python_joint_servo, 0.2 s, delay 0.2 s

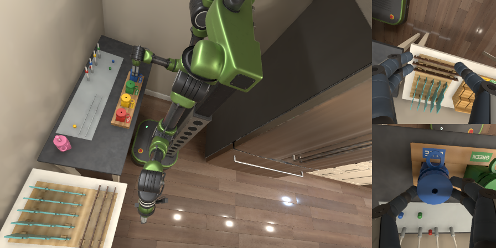R joints -13 -17 118 -38 -99 -94, 355 -220 961, 1 5 -100, -17 98 5, 52, tips 0 -35 145, 12 34 146, -12 34 147. L joints 81 5 129 -14 -96 -165, 117 631 1151, 0 0 -100, -22 97 0, 70, tips 0 44 146, 12 -43 147, -12 -43 147. Torso joints 788. Base. Camera 213 655 2012, -24 -46 -85, -94 -13 33
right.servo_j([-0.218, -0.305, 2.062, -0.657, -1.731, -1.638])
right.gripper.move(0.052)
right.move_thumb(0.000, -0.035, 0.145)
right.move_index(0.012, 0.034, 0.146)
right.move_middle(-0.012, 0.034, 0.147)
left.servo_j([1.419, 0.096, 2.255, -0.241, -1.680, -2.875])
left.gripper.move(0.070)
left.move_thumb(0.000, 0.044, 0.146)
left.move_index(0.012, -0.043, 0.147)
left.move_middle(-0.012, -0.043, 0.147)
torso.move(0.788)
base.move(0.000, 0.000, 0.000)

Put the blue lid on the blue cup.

right.servo_j([-0.198, -0.237, 2.003, -0.639, -1.985, -1.325])
right.gripper.move(0.037)
right.move_thumb(0.000, -0.026, 0.144)
right.move_index(0.012, 0.027, 0.146)
right.move_middle(-0.012, 0.027, 0.146)
